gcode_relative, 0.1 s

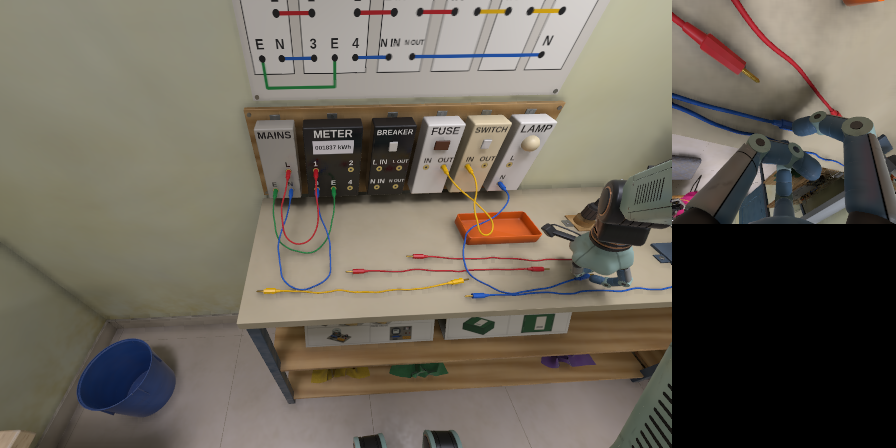R 386 -371 16, 7 -33 -94, 18 -92 34, 28, tips 0 28 102, 16 9 132, -16 9 133. Base. Camera 75 205 535, 70 -4 -72, -6 -100 0

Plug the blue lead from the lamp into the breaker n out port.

G91 G1 X0.0 Y-0.3 Z-4.2 A0.0 B0.0 C0.0 S28.2
M100 (thumb) 0.0 0.8 -0.9
